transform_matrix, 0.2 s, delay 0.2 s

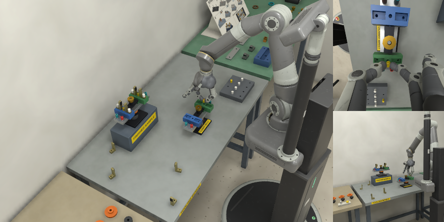R 485 58 150, 4 1 -100, 98 20 4, 6, tips 0 -17 175, 30 102 174, 0 13 177, -30 94 176. Base. Camera -455 1213 1494, 53 -49 -69, -72 -69 -6
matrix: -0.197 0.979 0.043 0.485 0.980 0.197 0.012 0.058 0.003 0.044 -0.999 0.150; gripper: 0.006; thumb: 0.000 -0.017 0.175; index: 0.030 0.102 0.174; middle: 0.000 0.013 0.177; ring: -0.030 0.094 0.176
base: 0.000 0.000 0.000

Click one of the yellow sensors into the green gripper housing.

matrix: -0.197 0.979 0.043 0.485 0.980 0.197 0.012 0.057 0.003 0.044 -0.999 0.144; gripper: 0.000; thumb: 0.000 -0.002 0.169; index: 0.030 0.108 0.170; middle: 0.000 -0.011 0.165
